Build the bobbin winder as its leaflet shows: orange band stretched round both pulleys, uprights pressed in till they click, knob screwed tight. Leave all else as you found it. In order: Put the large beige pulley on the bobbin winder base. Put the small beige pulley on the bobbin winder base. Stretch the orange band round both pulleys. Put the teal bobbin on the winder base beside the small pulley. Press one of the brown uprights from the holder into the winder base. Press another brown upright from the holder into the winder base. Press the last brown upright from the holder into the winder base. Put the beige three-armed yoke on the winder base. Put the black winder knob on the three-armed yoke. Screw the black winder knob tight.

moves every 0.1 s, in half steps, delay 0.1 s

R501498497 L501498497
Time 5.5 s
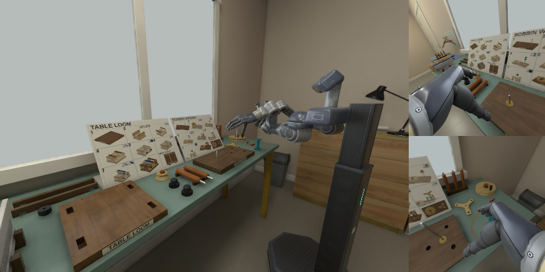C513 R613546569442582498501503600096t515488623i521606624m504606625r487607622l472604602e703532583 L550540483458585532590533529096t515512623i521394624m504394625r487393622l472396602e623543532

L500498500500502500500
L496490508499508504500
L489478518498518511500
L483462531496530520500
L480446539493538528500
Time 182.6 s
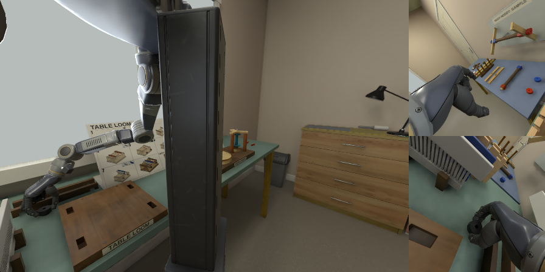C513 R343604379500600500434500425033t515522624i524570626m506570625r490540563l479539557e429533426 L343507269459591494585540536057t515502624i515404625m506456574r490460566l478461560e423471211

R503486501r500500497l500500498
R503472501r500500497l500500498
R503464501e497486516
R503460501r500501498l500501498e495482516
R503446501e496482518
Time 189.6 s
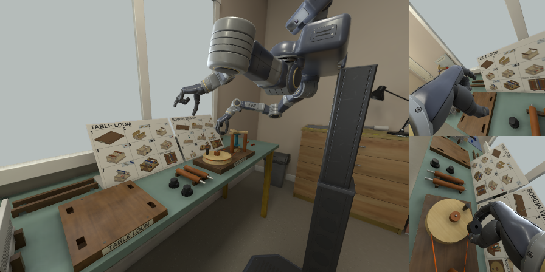C513 R534553526500600499405500468033t515522624i524569625m507570625r490543556l478542551e635514538 L478507431462591516591540488057t515502624i515404625m506456574r490460566l478461560e518472340

R565470554500476500500
R575476563500472500500e539484508
R579482568500470500500e534482507
R580486572500468500500e528480507
R579490570500468500500e522480507
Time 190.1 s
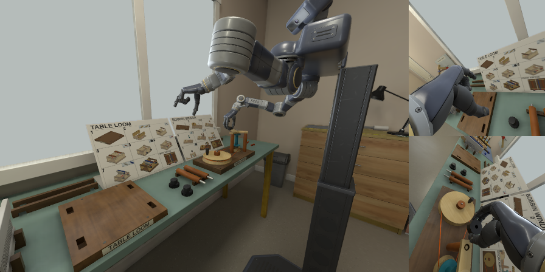C513 R550546540500600500414500449033t515522624i524569625m507570625r490543556l478542551e645511540 L478507431462591516591540488057t515502624i515404625m506456574r490460566l478461560e518472340

R575496565500472500500e515484506
R566502556502476499500e508484506
R550504542501480497500
R533504527499486498500
R515502512500494500500
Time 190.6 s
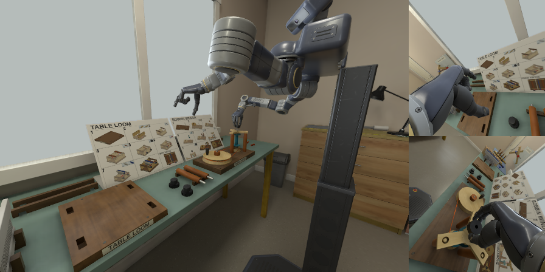C513 R570545559500600500432500427033t515522624i524569625m507570625r490543556l478542551e649507541 L478506431462591516591540488057t515502624i515404625m506456574r490460566l478461560e518471340

hold
hold
R503498497
R501498497
R494502502
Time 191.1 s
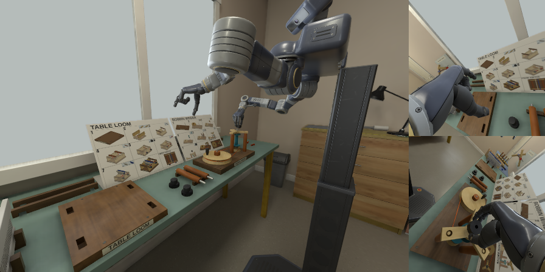C513 R572545561500600500434500425033t515522624i524569625m507570625r490543556l478542551e649506541 L478507431462591516591540488057t515502624i515404625m506456574r490460566l478461560e518472340

R487506505501500497500
R485506505
R487506505
R492506503
R500508500
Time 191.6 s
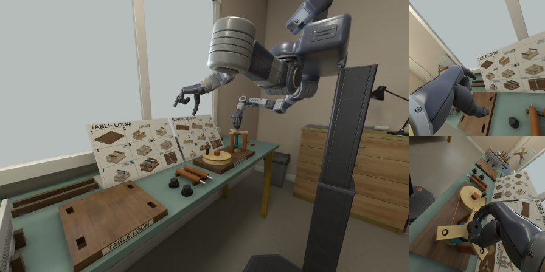C513 R569547562501600500434501425033t515522624i524569625m507570625r490543556l478542551e645506542 L478507431462591516591540488057t515502624i515404625m506456574r490460566l478461560e518472340

R504508499
R504508499
hold
R501502497
hold
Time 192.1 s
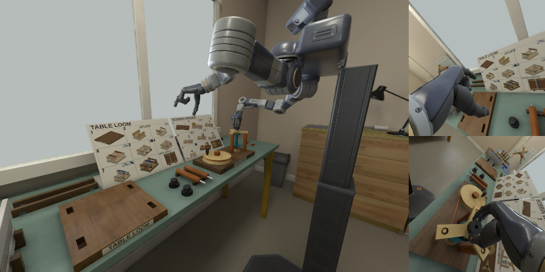C513 R569549562501600500434501425033t515522624i524569625m507570625r490543556l478542551e645506541 L478506431462591516591540488057t515502624i515404625m506456574r490460566l478461560e518471340

hold
hold
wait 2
R501496497
hold
hold
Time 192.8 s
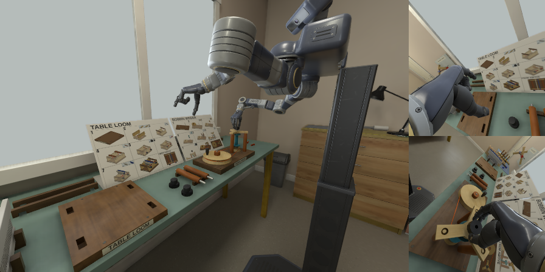C513 R569549562501600500434501425033t515522624i524569625m507570625r490543556l478542551e645507541 L478507431462591516591540488057t515502624i515404625m506456574r490460566l478461560e518472340

hold
R503504497t501518496i499492498m500493498
R503510497
R501510497m499492498
R501506497
R501504497500506500500
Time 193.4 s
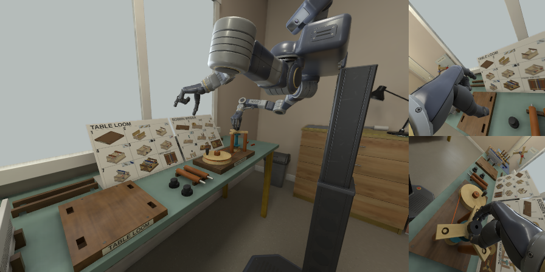C513 R569551562501600500434501425032t515522624i524569625m506569625r490543556l478542551e645507541 L478506431462591516591540488057t515502624i515404625m506456574r490460566l478461560e518471340

R501504497500516500500
R501506497500536500500e533514491
R501506497500558500500
R502506499500582500500
R502506499500600500500e567532468
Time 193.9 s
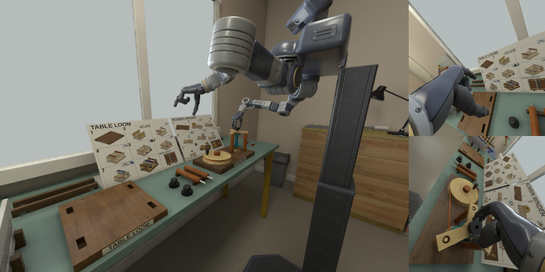C513 R569551562501600500412501452032t514522624i524569625m506569625r490543556l478542551e652510539 L478507431462591516591540488057t515502624i515404625m506456574r490460566l478461560e517471340

R501506497500602500500e556532466
R501506497498596501500
R502506499498594501500t504518496
R502506499500594500500
R501504497500598500500
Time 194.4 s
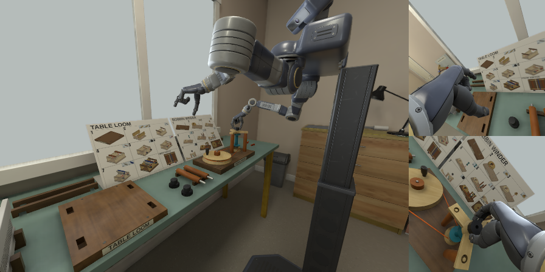C513 R569551562501600499406501533032t514522624i524569625m506569625r490543556l478542551e664518531 L478507431462591516591540488057t515502624i515404625m506456574r490460566l478461560e517471340

R503504497500602500500
R501506497500606500500
R501504497499608498500
R501504497499610498500e403504512
R501504497502610499500
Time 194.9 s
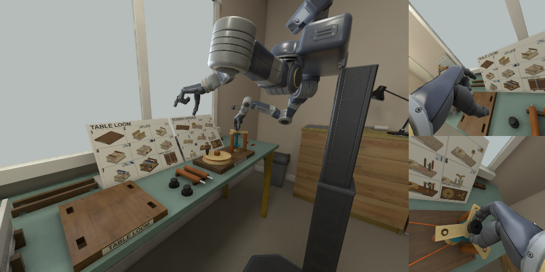C513 R569551563499600499474501597032t515522624i524569625m506569625r490543556l478542551e651525530 L478507431462591516591540488057t515502624i515404625m506456574r490460566l478461560e517471341

R502504495502598499500e406492505
R501504496499578498500e436450530
R501504496497564499500e460400556
R503504497500560500500t502517496i498490498m501491497e465386552
R503504497500562500500e461400533
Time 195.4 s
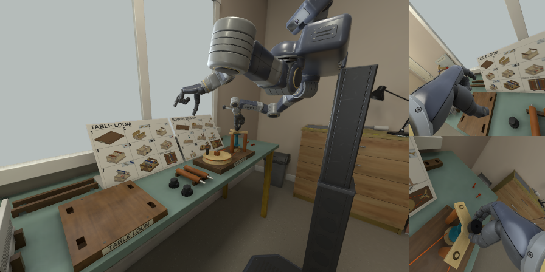C513 R569551562499600500559500581032t516523624i524570625m506570625r490543556l478542551e631513538 L478507431462591516591540488057t515502624i515404625m506456574r490460566l478461560e517472340

R501502497498562501500e457418517
R501502497498550501500e464446506
R501502497498530501500e473472501
R501502497498514501500
hold
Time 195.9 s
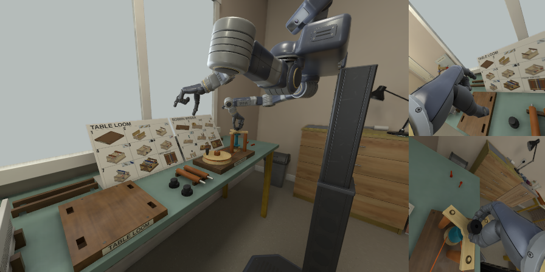C513 R569551562499600501587500550032t516523624i524570625m507570625r490543556l478542551e622495543 L478507431462591516591540488057t515502624i515404625m506456574r490460566l478461560e518472340

hold
Rt500515496i499491498m499492498e494494500
R501504497500502500500t500507498i499496499m500496499
Rt500499500i500501500m500501500e492488501
R501504497498502501500t500498500i500502500m501502500
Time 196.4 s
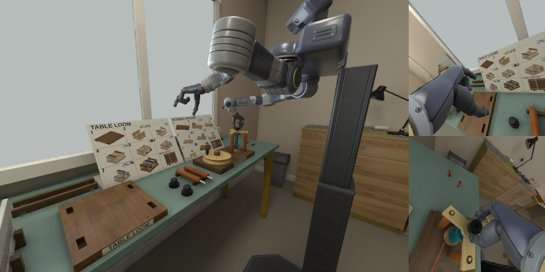C513 R569551562499600501588500547033t515523624i524570625m506570625r490543556l478542551e621493543 L478507431462591516591540488057t515502624i515404625m506456574r490460566l478461560e518471340

R501504497498494501500t500497500i500503500m500503500e499482503
R501504497498480501500t500496500i500504500m500503500e502468506
R502500499500460500500t500496500i500504500m500504500r500498502l500499501e516448509
R504498499500440500500m500503500r500498506l501498505
R504498499500418500500r500500505l500498504e551462512
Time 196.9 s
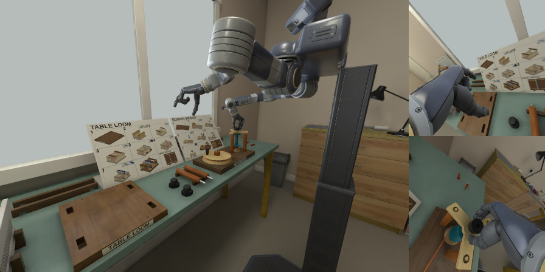C513 R568552562500600500576500566043t515518624i524576625m507576625r490541557l478541551e623485544 L478507431462591516591540488057t515502624i515404625m506456574r490460566l478461560e518471340

R504498501500400500500r500500503l501498504
R504498501500392500500r500500502l500499504
R502498499498390501500r500500502l501499504
R502500499498390501500r500500502l500500503e604480494
R502498499501394502500r500500502
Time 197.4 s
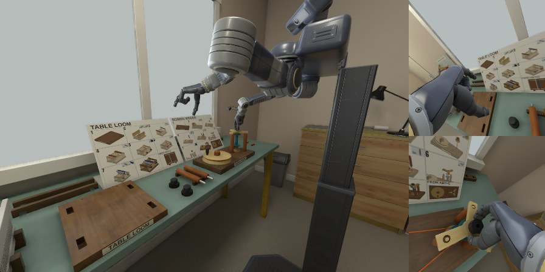C513 R569552562501600499487501599045t515517624i524577625m507577625r490541563l479539558e644477546 L478506431462591516591540488057t515502624i515404625m506456574r490460566l478461560e518472340

R502498499501406502500r500500502e577482484
R502500499500418500500
R501498502498426501500r500499501e534474488
R501498502499436503500r500499501
R501496502501446502500
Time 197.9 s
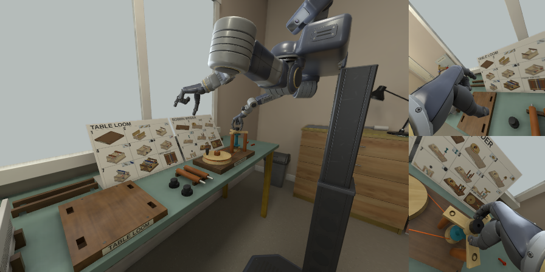C513 R569552562502600499422502562045t515517624i524577625m507577625r490541565l478539559e662471543 L478506431462591516591540488057t515502624i515404625m506456574r490460566l478461560e517471340

R501498502501448502500
R501498502501446502500e516552499
R502500499500442500500e518598496
R501498497500436500500e504618494
R504500499500432500500e482596496
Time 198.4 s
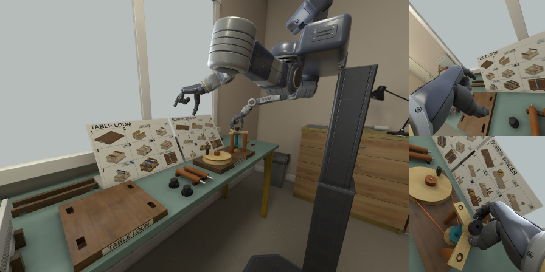C513 R569552562501600500401501514045t515517624i524577625m507577625r490540566l478539559e667482541 L478507431462591516591540488057t515502624i515404625m506456574r490460566l478461560e517472340

R504500499500422500500
R501500497500408500500
R499500496502396499500e404504523
R499500498502390499500
R501498497500400500500e386480514
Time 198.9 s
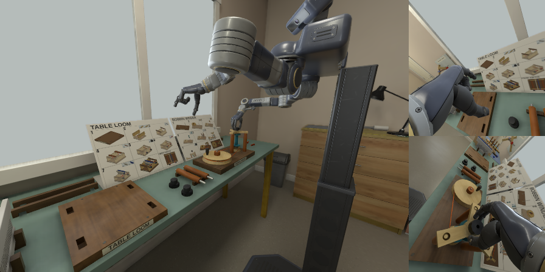C513 R569552562500600501428501430045t515517624i524577625m507577625r490540566l478539559e653496544 L478507431462591516591540488057t515502624i515404625m506456574r490460566l478461560e517472340

R503496497500418500500
R504496499502440499500t500505500i500495500m499495500
R504498499502464499500
Ri500495500m500495500
R504500499500506500500t499499500i500495500m500495500
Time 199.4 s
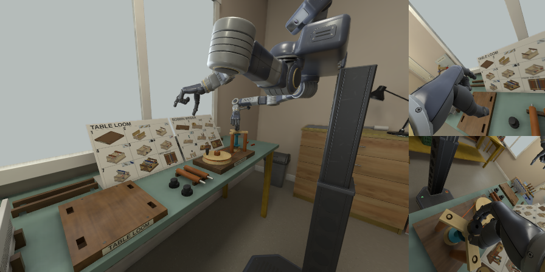C513 R568552562500600500478500402039t516519624i524573625m506573625r490540566l478539559e632493545 L478507431462591516591540488057t515502624i515404625m506456574r490460566l478461560e518472340

R503500497500526500500i500495500m500495500
R502500499500548500500i500495500m500495500e551506501
R503500501502572499500t500501500i500499500m500499500
R504500501502596499500t501508499i499497499m500497498r500500499e603514492
R504500501500608500500t501515498i499494498m500494497r500500497l501500497
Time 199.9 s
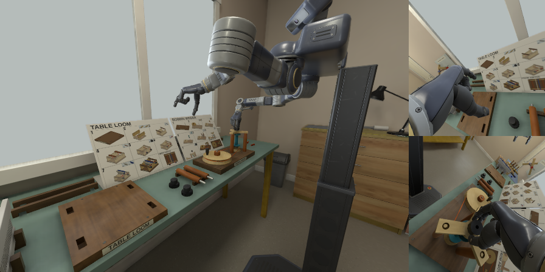C513 R568552562501600501439502421036t515518624i524569626m506569626r490540566l478539559e643494545 L478507431462591516591540488057t515502624i515404625m506456574r490460566l478461560e518472340

R504498501501608502500t502518497i498492498m500491497e598502479
R502498499501600502500t502516497i499491498r500500497e579474483
R502498499501584502500t502516497i498490498m499489497r500500497l501501497e556458489
R503498497501574502500
R503498497501570502500r500500497e517442500
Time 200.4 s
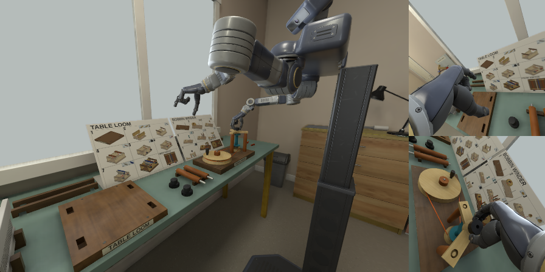C513 R569552562501600500400501493033t514521624i524568625m506569626r490540562l479539556e666491541 L478507431462591516591540488057t515502624i515404625m506456574r490460566l478461560e518471340

R504498499500566500500t503516496r500500497l500500498e507460502
R503500497500564500500e494492502
R505500496500564500500
R505500496500570500500r500501498l500501498
R503498497500578500500e462514513
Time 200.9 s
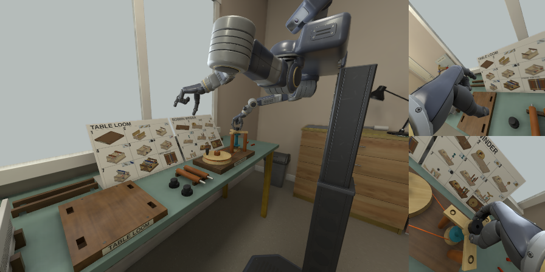C513 R569552562501600499419501559032t514522624i524569626m505569626r491540558l479540553e668484541 L478507431462591516591540488057t515502624i515404625m506456574r490460566l478461560e517471340

R503498497502584499500
R502498495501594497500t501515497r499502499l500501499
R502498495500606500500e402524517
R502498495500612500500
R501498496501612497500e384526502
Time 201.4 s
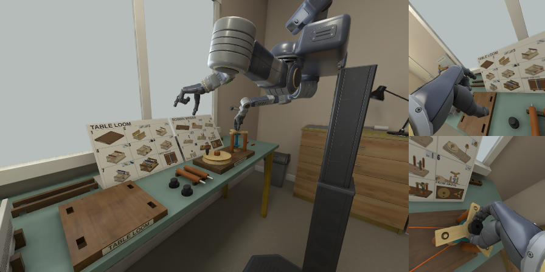C513 R569552563499600499485501599032t515522624i524569626m505569626r490542556l478542551e652490545 L478506431462591516591540488057t515502624i515404625m506456574r490460566l478461560e518471340

R502498495499612498500e390522494
R502500493499608498500e400492492
R502500493499592498500e415464493
R500498494499572498500e436458492
R500498494500546500500
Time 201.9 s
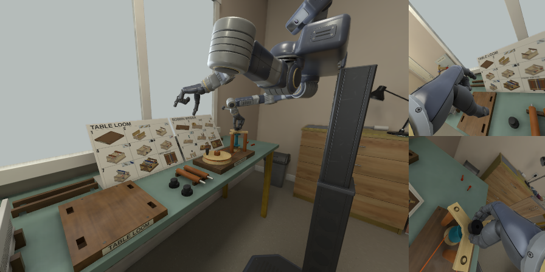C513 R569552563499600500579501561032t514521624i524568626m505568626r490542556l478542551e626490544 L478507431462591516591540488057t515502624i515404625m506456574r490460566l478461560e518471340

R500498494500526500500e473488495
hold
hold
hold
Rt500508499i500495499m500495499
R498498494500502500500t499500500i500499500m500499500e493488498
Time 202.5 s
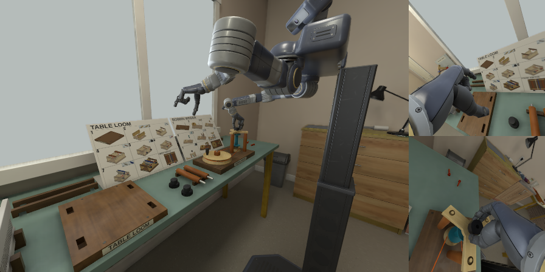C513 R569552563500600500589500546032t515521624i524568626m505568626r490542556l478542551e620486543 L478507431462591516591540488057t515502624i515404625m506456574r490460566l478461560e518471340

Rt500498500i500501500m500501500e489484498
Rt500497500i499503500m500503500
R501498496498492501500t500496500i499503500m500503500
R501500497500480500500t500495500i499507499m500506499r500499502l500499501e505488502
R502498499500460500500t500498500i500506499m500506499r500497503l501498505
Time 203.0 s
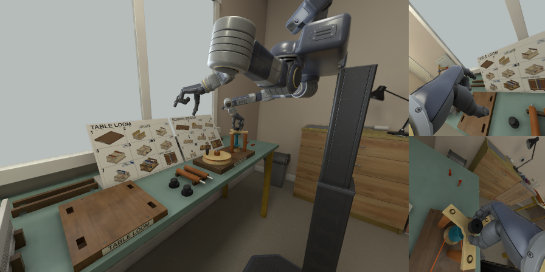C513 R569552562500600499588501548040t514518624i524573626m505572626r490542556l478542551e620484543 L478507431462591516591540488057t515502624i515404625m506456574r490460566l478461560e518471340

R504498499500440500500t501500500i500504499m501503499r500499506l500499504
R504498501500418500500i501500500r500499504l501498504e553474511
R504500501500400500500i500499500r500500503l500499504
R504498499500392500500r500500502l501499504
R502500499498390501500i500499500r500500502
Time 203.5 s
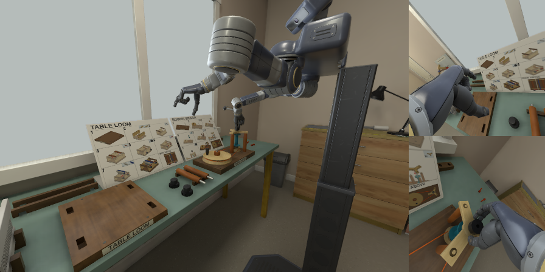C513 R569552562500600500540500592046t515517624i524577625m506577625r490540562l479539556e632477546 L478507431462591516591540488057t515502624i515404625m506456574r490460566l478461560e518471340

R502498499498390501500r500500502e602476494
R502498499501392502500r500500502l500500501e593472487
R502498499501406502500r500500502
R502498499499418503500e554478485
R502500499498426501500
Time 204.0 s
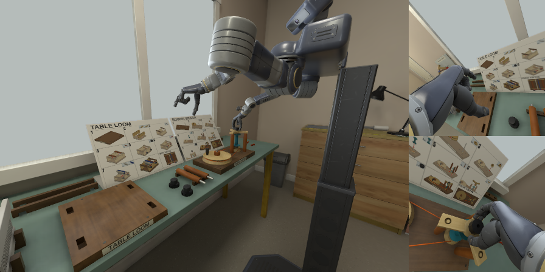C513 R569552562501600500444501583045t515517624i524576625m506577625r490540565l479539559e657471544 L478506431462591516591540488057t515502624i515404625m506456574r490460566l478461560e518471340

R503498501500438500500
R501498504501446502500
R501498502501450502500
R503498501500450500500e527564499
R502498499500444500500e527610497
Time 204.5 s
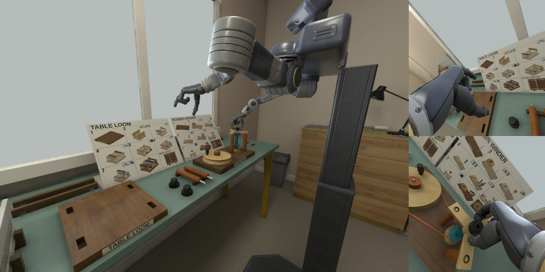C513 R569552562501600500405501533045t515517624i524576625m506577625r490540566l479539560e663468542 L478507431462591516591540488057t515502624i515404625m506456574r490460566l478461560e517471340

R504500499501436502500e513622494
R504500499501432502500
R502500499500426500500
R499500498501410497500
R499500496502396499500
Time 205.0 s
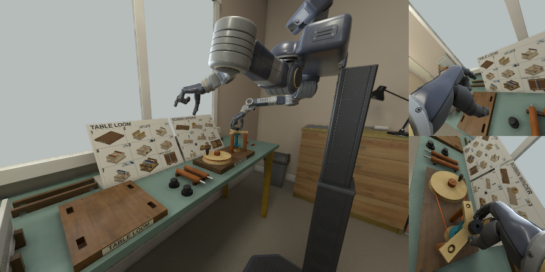C513 R569552563501600500405501469045t515517624i524576625m506577625r490540566l479539560e664492541 L478506431462591516591540488057t515502624i515404625m506456574r490460566l478461560e517471340

R501500496500392500500e391494521
R503498497500396500500
R504496499502412499500
R504498499502436499500t500505500i500495500m500495500
R504498499502462499500
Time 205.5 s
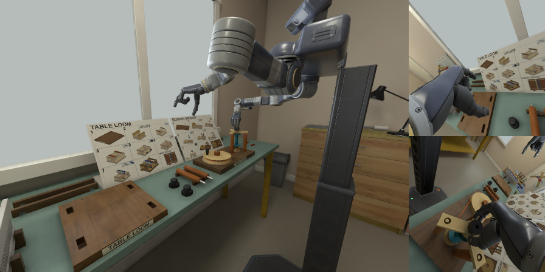C513 R568552562500600500462500408045t515517624i524576625m506577625r490540566l479539560e638493545 L478507431462591516591540488057t515502624i515404625m506456574r490460566l478461560e518471340

R504498499501482497500t500505500m500495500
R504498499499500498500t500499500i500496500m500495500
R502498499500520500500i500496500m500495500e517500500
R501500497500544500500i500496500m500495500
R504500499502568499500t500503500i500499500m500499500e577508501
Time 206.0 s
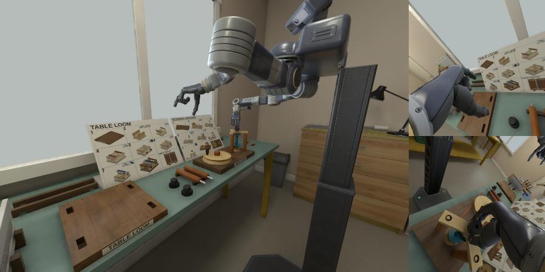C513 R568552562500600500473500404036t515519624i524570625m506570625r490540566l479539560e633492545 L478507431462591516591540488057t515502624i515404625m506456574r490460566l478461560e518471340

R504500501502590499500t501511498i499497499m500497498r500500499l500501499
R504500501501604502500t501517497i499495499m499494498r500500497l501500497e609512486
R504498501501608502500t502518496i499493498m499492497
R504498499501602502500i499491498m500490497r500500497l501501497e581472485
R501498497501588502500r500500497l501501497
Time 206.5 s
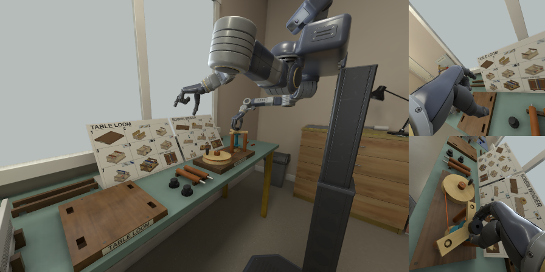C513 R569552562501600500406501466033t514522624i524569625m506569625r490540563l479539557e659494543 L478507431462591516591540488057t515502624i515404625m506456574r490460566l478461560e518471340

R501498497500574500500e532448495
R501498497500568500500r500500497l500500498
R503498497500564500500
R503498497500560500500r500501497l500500498e497472503
R503498497502560499500
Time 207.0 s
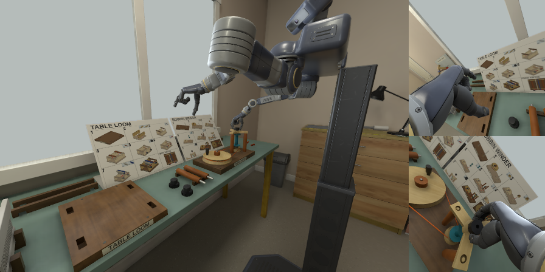C513 R569552562501600499404501528032t514522624i524569625m507569625r490540559l479540554e668480541 L478507431462591516591540488057t515502624i515404625m506456574r490460566l478461560e518471340

R502498495502562499500
R502498495502570499500t504516497r500501499l500501499
R503498497500576500500
R503498497500586500500e436526516
R501498496501598497500r499501499l500501499
